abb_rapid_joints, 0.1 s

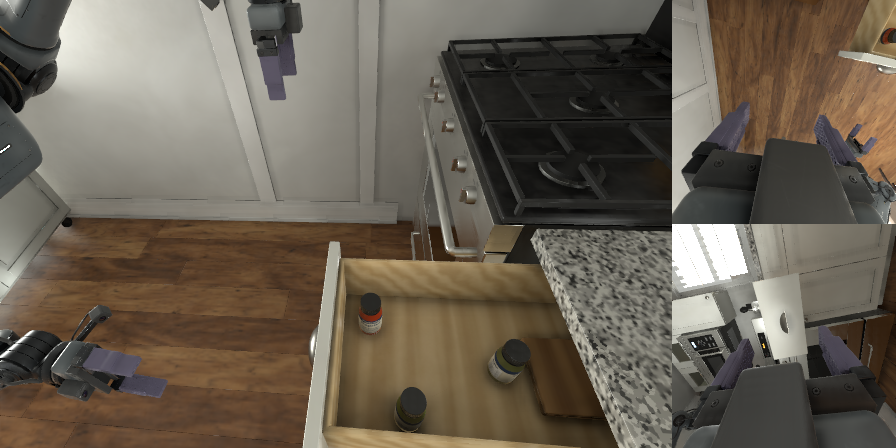R joints 8 51 -81 126 84 -17 105, 415 -242 788, 100 -7 -5, -5 0 -100, 94. L joints 131 1 -146 49 -85 65 119, 612 190 1084, 0 0 -100, 0 -100 0, 94. Torso joints 585. Base. Camera 777 -394 1323, -11 68 -72, 99 9 -6
T_ROB_R: MoveAbsJ [8.5,51.3,-81.0,126.3,83.7,-17.3,104.8], vmax, fine, tool0;
T_ROB_R: g_MoveTo 94.0;
T_ROB_L: MoveAbsJ [130.7,0.5,-146.3,48.5,-84.8,64.7,118.9], vmax, fine, tool0;
T_ROB_L: g_MoveTo 94.0;
Set_torso [585.0];
Set_base [0.0,0.0,0.0];

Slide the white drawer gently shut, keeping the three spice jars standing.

T_ROB_R: MoveAbsJ [8.9,51.2,-80.8,126.1,83.4,-17.6,104.9], vmax, fine, tool0;
T_ROB_L: MoveAbsJ [130.6,-0.3,-147.9,47.5,-84.4,66.2,118.4], vmax, fine, tool0;
Set_base [16.6,3.3,0.4];
